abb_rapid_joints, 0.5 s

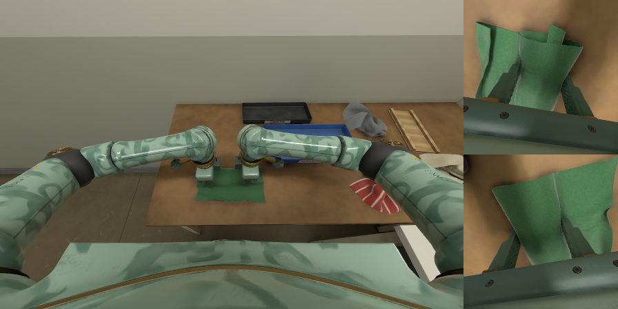R joints 64 24 -85 108 92 -107 26, 379 -51 20, 0 4 -100, -100 0 0, 59. L joints 60 28 -81 111 92 -109 24, 373 76 19, -1 -5 -100, 100 -1 -1, 59. Torso joints 325. Base. Head 0 58. Camera 140 0 546, 53 0 -85, 0 -100 0
T_ROB_R: MoveAbsJ [63.6,23.8,-85.0,107.6,92.2,-107.3,26.3], vmax, fine, tool0;
T_ROB_R: g_MoveTo 59.5;
T_ROB_L: MoveAbsJ [60.0,28.4,-81.3,111.2,91.8,-108.9,24.0], vmax, fine, tool0;
T_ROB_L: g_MoveTo 59.4;
Set_torso [325.0];
Set_base [0.0,0.0,0.0];
Set_head [0.1,58.0];

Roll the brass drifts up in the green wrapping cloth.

T_ROB_R: MoveAbsJ [63.1,23.9,-85.3,108.3,90.3,-107.0,26.7], vmax, fine, tool0;
T_ROB_L: MoveAbsJ [59.3,28.6,-81.6,111.9,89.6,-108.5,24.2], vmax, fine, tool0;
Set_base [0.0,0.1,0.0];
Set_head [0.2,58.0];
